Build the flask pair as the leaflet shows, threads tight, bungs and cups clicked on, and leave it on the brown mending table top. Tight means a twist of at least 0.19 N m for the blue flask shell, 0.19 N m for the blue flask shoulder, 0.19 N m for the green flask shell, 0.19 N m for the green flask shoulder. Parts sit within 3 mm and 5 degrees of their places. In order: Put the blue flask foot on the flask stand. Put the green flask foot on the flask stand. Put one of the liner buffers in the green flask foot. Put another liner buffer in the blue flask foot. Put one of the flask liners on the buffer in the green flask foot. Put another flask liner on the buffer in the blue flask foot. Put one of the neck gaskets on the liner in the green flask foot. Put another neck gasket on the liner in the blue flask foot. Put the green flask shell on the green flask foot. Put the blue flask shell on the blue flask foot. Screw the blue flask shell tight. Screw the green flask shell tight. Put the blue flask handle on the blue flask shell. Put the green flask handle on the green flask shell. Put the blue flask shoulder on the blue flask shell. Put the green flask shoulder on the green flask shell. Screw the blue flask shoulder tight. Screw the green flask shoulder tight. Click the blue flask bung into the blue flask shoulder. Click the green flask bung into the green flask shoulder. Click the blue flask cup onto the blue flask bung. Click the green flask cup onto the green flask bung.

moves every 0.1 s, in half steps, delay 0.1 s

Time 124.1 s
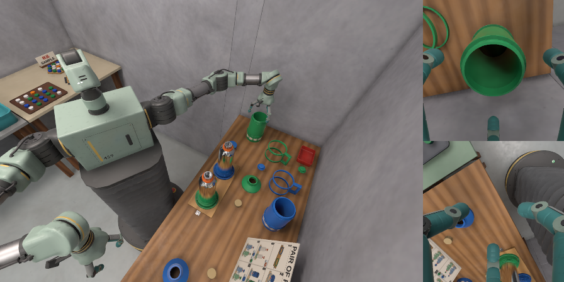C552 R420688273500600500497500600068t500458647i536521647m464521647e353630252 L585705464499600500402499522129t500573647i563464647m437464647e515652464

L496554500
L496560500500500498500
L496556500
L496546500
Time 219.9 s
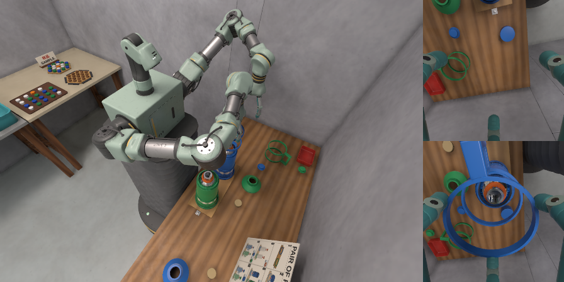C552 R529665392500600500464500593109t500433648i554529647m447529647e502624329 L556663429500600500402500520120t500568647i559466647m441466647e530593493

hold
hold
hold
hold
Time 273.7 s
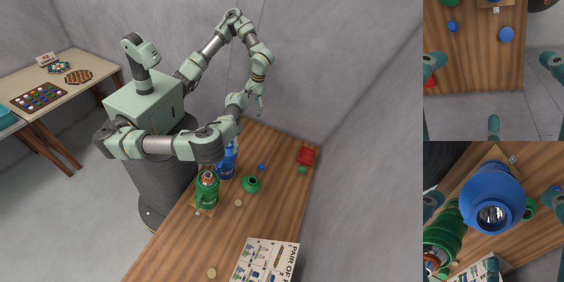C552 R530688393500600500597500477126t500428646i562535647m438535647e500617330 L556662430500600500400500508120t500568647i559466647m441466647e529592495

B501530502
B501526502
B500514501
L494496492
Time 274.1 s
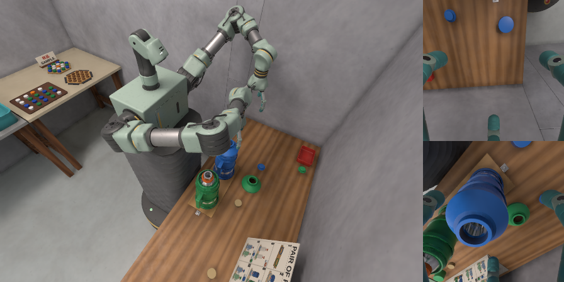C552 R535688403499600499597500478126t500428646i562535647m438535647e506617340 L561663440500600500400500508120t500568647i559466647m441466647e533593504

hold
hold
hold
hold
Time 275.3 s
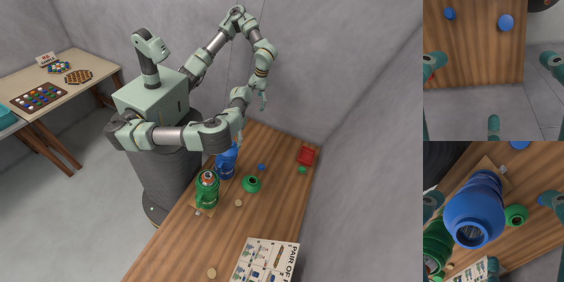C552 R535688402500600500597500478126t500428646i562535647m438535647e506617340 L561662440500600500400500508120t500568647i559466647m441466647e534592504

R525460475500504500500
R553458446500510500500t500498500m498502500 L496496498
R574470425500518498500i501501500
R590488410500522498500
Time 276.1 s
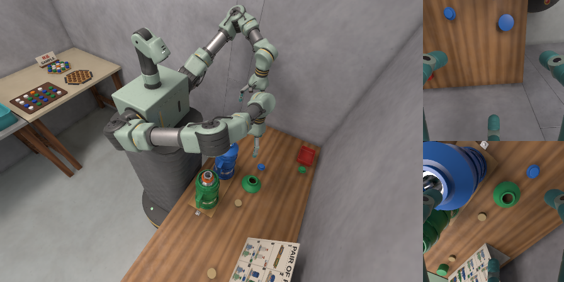C552 R555682385499600500593501463132t500426646i564537646m436537647e505615336 L561663440500600500400500508120t500568647i559466647m441466647e534592504

R567558435500514498500
R540594458
R519618477
R502632492
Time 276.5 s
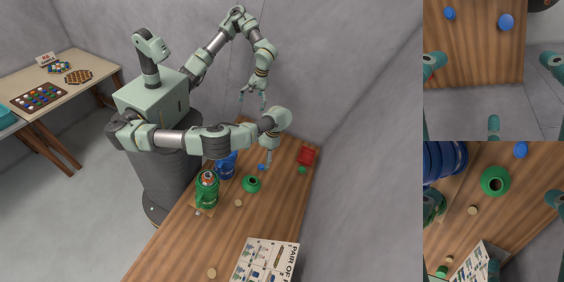C552 R568690373499600500589501454132t500426646i564537646m436537647e507623337 L561663440500600500400500508120t500568647i559466647m441466647e534592504

R498636498498500498500
R496636502
R496636500
R496634500
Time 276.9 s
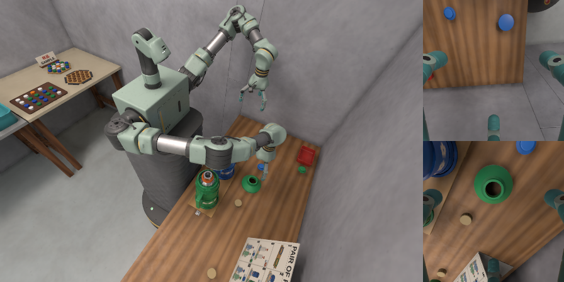C552 R569712372500600500589500454132t500426646i564537646m436537647e510637337 L561663440500600500400500508120t500568647i559466647m441466647e534592504

R496628498
R496610500
R494586500
R496552500
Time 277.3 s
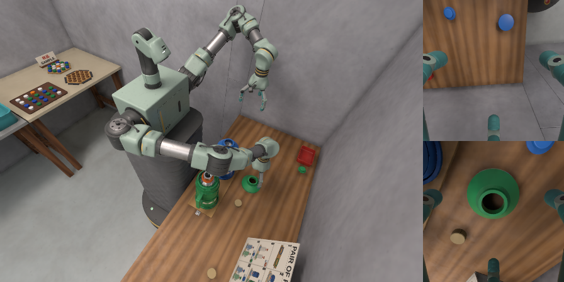C552 R569734372499600500589500454132t500426646i564537646m436537647e510652340 L561663440500600500400500508120t500568647i559466647m441466647e534592504

hold
hold
hold
hold
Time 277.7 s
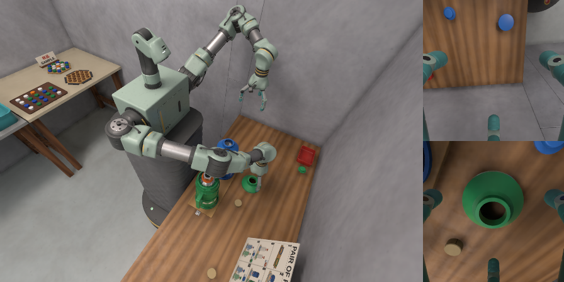C552 R569741372500600500589500454132t500426646i564537646m436537647e510657341 L561663440500600500400500508120t500568647i559466647m441466647e534592504

hold
hold
R494496500
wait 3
R496520498
R496544496
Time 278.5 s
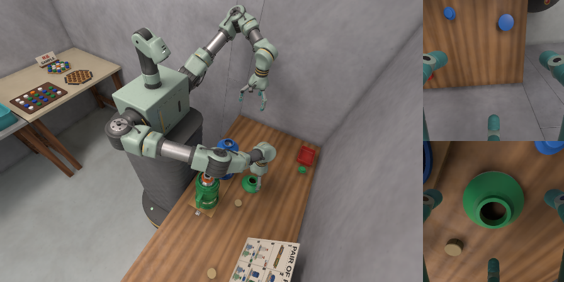C552 R569741373500600500589500454132t500426646i564537646m436537647e510656341 L561663440500600500400500508120t500568647i559466647m441466647e534592504

R494568496
R494578498
R496574500
R496562500
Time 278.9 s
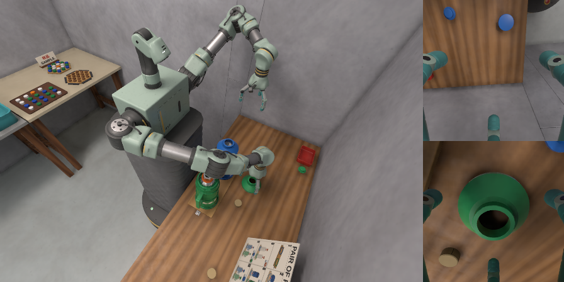C552 R569750372500600500589500454132t500426646i564537646m436537647e509663344 L561663440500600500400500508120t500568647i559466647m441466647e534592504

R496538500
hold
hold
R496498498
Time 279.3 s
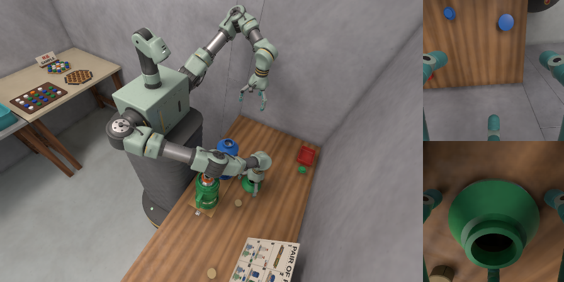C552 R569758372500600500589500454132t500426646i564537646m436537647e509670348 L561663440500600500400500508120t500568647i559466647m441466647e534592504

hold
hold
Rt500510500i492496500m507496500
Rt500513500i489494500m510494500
Rt500511500i489494500m510494500
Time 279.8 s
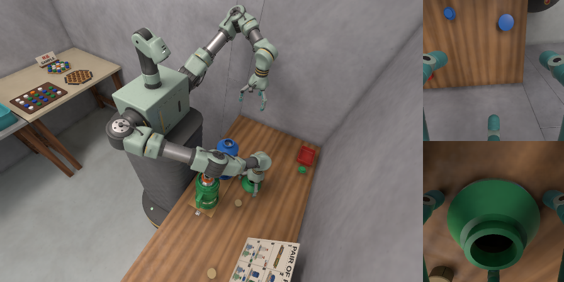C552 R569758372500600500589500454122t500431647i560535647m439535647e508670348 L561663440500600500400500508120t500568647i559466647m441466647e534592504

Rt500506500i496497500m509495500
Rt500504500i500499500m504498500
Rt500498501i492495501m506496501
Rt500511501i474485498m522486499
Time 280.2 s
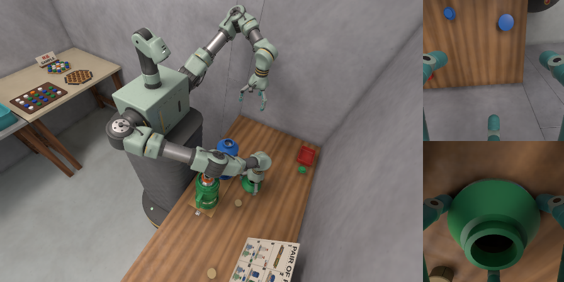C552 R569758372500600500589500454108t500439647i555531646m447531647e508670348 L561663440500600500400500508120t500568647i559466647m441466647e534592504

Rt500525500i460477493m537478494
Rt500531498i457477490m542478491
Ri459478490
R494480500500498500500i459478490
R490450498500494500500
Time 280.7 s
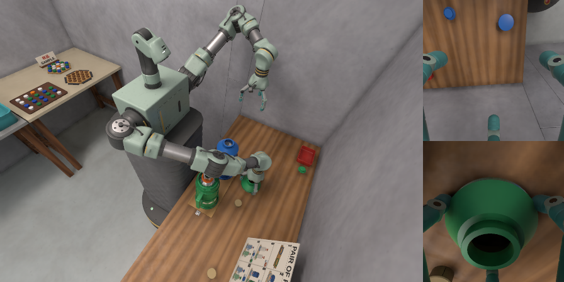C552 R569758372500600500589500454104t500438647i551528647m448528647e508670348 L561663440500600500400500508120t500568647i559466647m441466647e534592504

R484412493500488500500m541480491e505442446
R471382489502482500500t500528498i461479492m540480492
R461364488502476500500t500527499i462480493m538481493
R453356484500474500500t500526499i463480493m537482493
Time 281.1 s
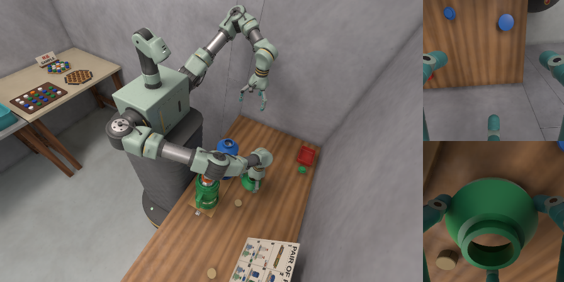C552 R567748372500600500591500459104t500438647i551528647m448528647e509662341 L561663440500600500400500508120t500568647i559466647m441466647e534592504

R449354484500472500500t500525499i464481493m536482494
R443358481500474500500
R435362479500474502500i465481494
R427368477500474502500
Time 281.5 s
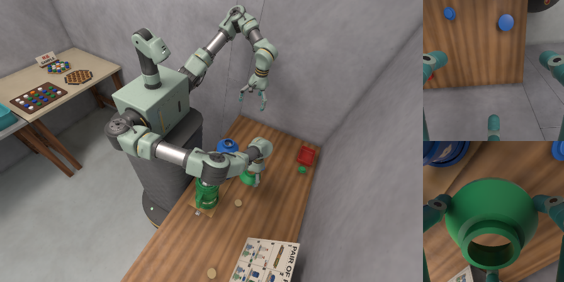C552 R560725369501600500596499473104t500438647i551528647m448528647e506643327 L561663440500600500400500508120t500568647i559466647m441466647e533592504

R415376472500474502500t500524499i466481494m535483494
R405384467502472502500
R396394465502474502500
R390400463500474502500
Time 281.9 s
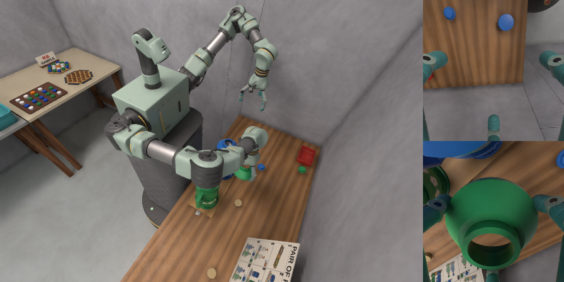C552 R547705365501600500599499487104t500438647i552528647m448528647e499627316 L561663440500600500400500508120t500568647i559466647m441466647e534593504

R386406461500474502500
R380414458500474502500
R374430456500472502500
R366452454500472502500
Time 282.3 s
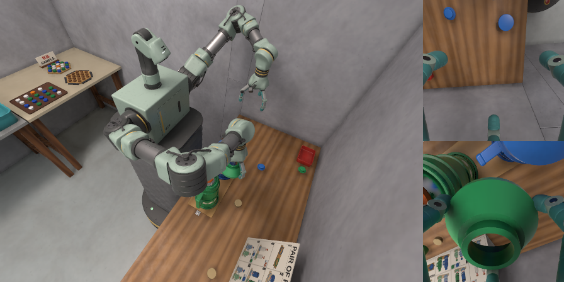C552 R530689358501600500600499502104t500438647i552528647m448528647e486614304 L561663440500600500400500508120t500568647i559466647m441466647e533593504

R372490456500474502500
R390534463500478502500
R421568474500484502500
R455580486
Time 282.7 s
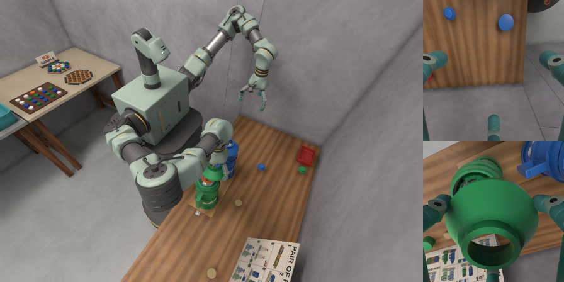C552 R509686351501600500599499517104t500438647i552528647m448528647e472610293 L561662440500600500400500508120t500568647i559466647m441466647e534593504

R480566495
R492538500
hold
R496502500t500523499m534482494
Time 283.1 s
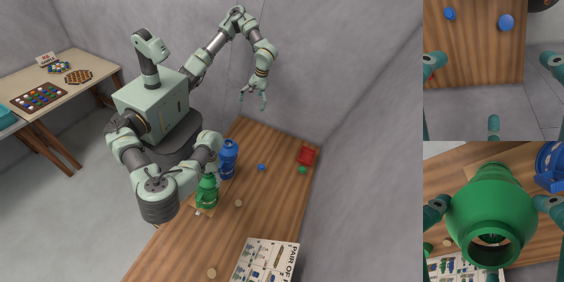C552 R504697349500600500598500521104t500438647i552528647m448528647e472618290 L561663440500600500400500508120t500568647i559466647m441466647e534593504

hold
hold
hold
hold
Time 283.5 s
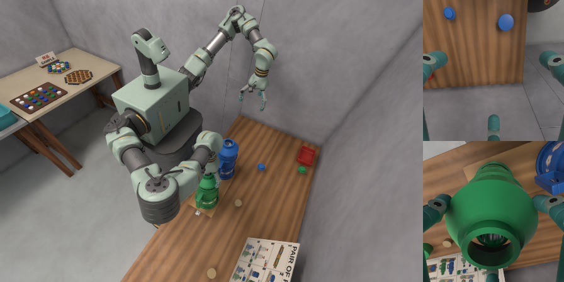C552 R504698349500600500598500521104t500438647i552528647m448528647e473618290 L561663440500600500400500508120t500568647i559466647m441466647e534593505

R498498500
R500498500
hold
hold
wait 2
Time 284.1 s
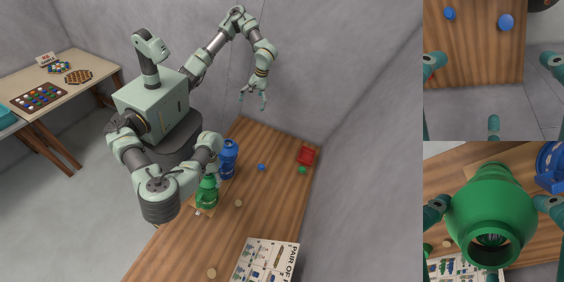C552 R504698349500600500598500521104t500438647i552528647m448528647e473618290 L561663440500600500400500508120t500568647i559466647m441466647e534593504

R498500500
R500502498
R500506500
R500508500
R498510500
R498510500
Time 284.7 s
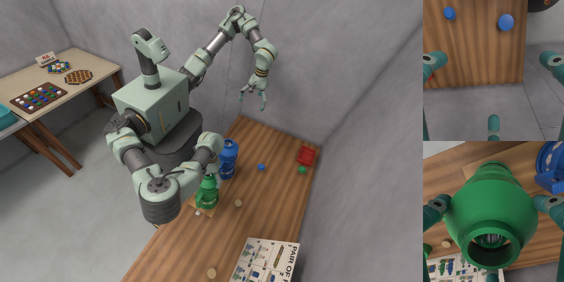C552 R505699349500600500598500521104t500438647i552528647m448528647e473619291 L561663440500600500400500508120t500568647i559466647m441466647e534593504

R496508500
R496506500
hold
hold
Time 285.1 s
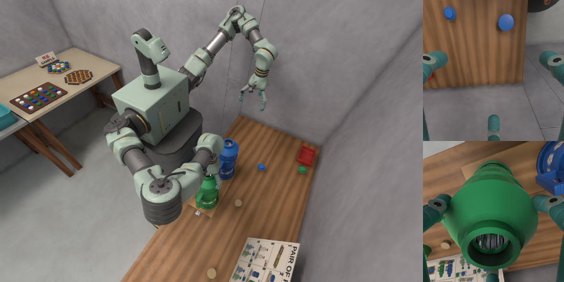C552 R505701349500600500598500521104t500438647i552528647m448528647e474620291 L561663440500600500400500508120t500568647i559466647m441466647e534593504

Ri467481494m533483495
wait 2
Rt500512501i483490500m517491500
Rt500501500i500500501m500500501
Rt500499500i501501500m499501500
Rt500497500i502501500m498501500
Rt500496500i502501500m498501500
R498494500t500493500i507504500m494504500
R498474500i507505500m493506500
R498450498
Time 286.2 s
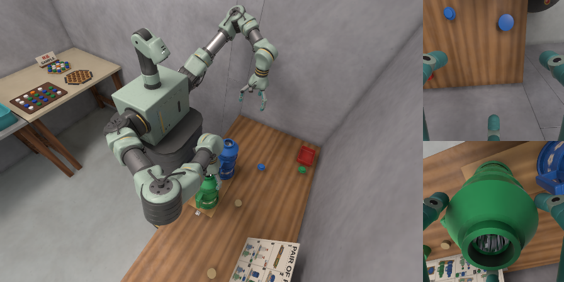C552 R505701349500600500598500521115t500432647i556531647m443531647e474620290 L561663440500600500400500508120t500568647i559466647m441466647e534593504

R498428494500506500500m498502499
R499422486500512500500
R501436470500524500500t500500499
R506456452500532500500m500501500
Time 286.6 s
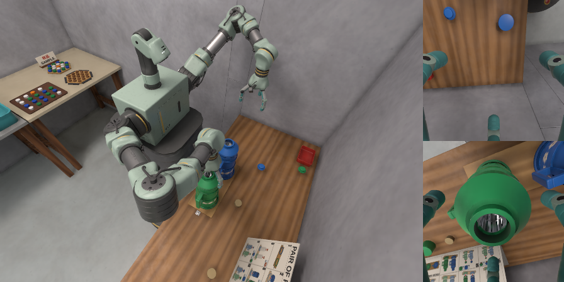C552 R505692349500600500598500518125t500428647i561535647m439535647e471614290 L561663440500600500400500508120t500568647i559466647m441466647e534593504

R509480436500540500500
R511496428500542500500
R509504432500540500500
R509506440500534500500
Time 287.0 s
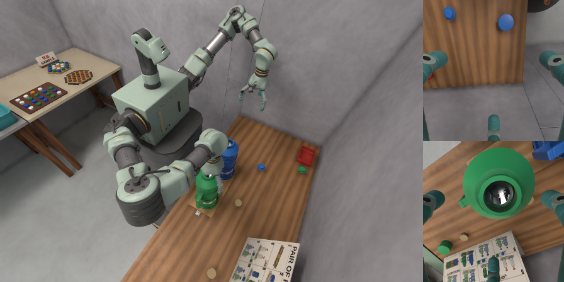C552 R507687340500600500600500499126t500429646i561535647m439536647e463612287 L561663440500600500400500508120t500568647i559466647m441466647e534593504

R504504460500524500500
hold
hold
hold
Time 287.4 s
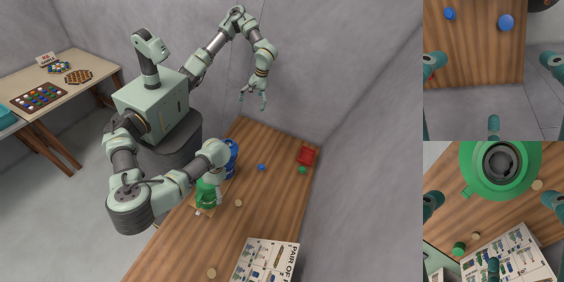C552 R508688332499600500599501483126t500429646i561535647m439536647e459614284 L561663440500600500400500508120t500568647i559466647m441466647e534593504

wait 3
R498496502
hold
hold
B500496496
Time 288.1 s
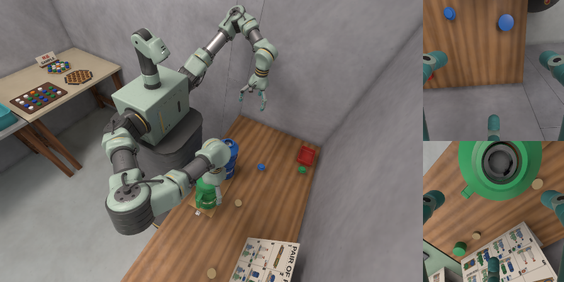C552 R508688332499600500598501482126t500429646i561535647m439536647e459614284 L561663440500600500400500508120t500568647i559466647m441466647e534593504

R496498500 B498486486
B496471472
B493457459
B492447449
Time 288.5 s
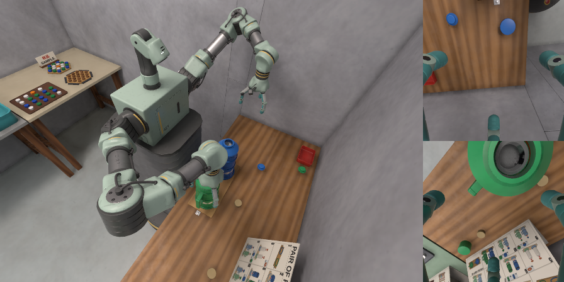C552 R503688327499600499598501479126t500429646i561535647m439536647e451614279 L560663433500600499401500511120t500568647i559466647m441466647e534592496

B491442444
B491443445
B492450451
B494461461
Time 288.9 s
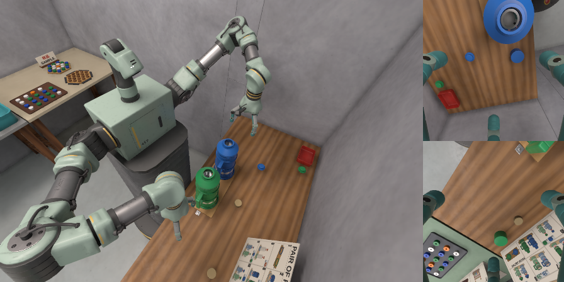C552 R472688298500600501593500464126t500429646i561535647m439536647e416614261 L544662395501600501403501526120t500568647i559466647m441466647e530592464

B496475475
hold
hold
hold
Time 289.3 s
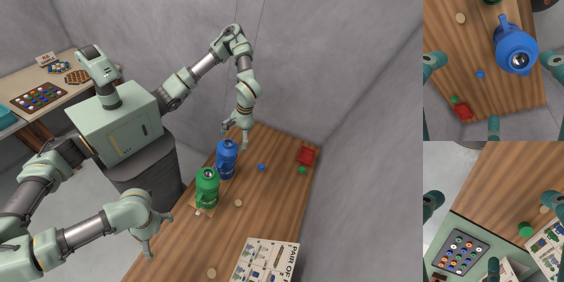C552 R456688288500600501590500457126t500429646i561535647m439536647e398614255 L535662378501600500406501533120t500568647i559466647m441466647e527593449

hold
hold
R488498495500500498500
hold
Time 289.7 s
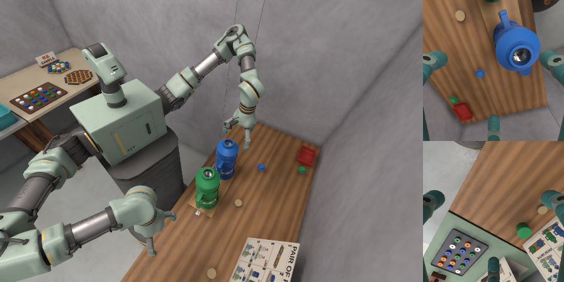C552 R458688290499600500591501458126t500429646i561535647m439536647e398614255 L538663380500600500406500533120t500568647i559466647m441466647e527593449

hold
hold
R519494525500496500500t500499500i502502499m498501500 L500502506500474500500t500502500i501499500m499499500
R536492548500490500500t500497500i503503499m497501500 L496506508500448500500t500507500i506497500m495496500
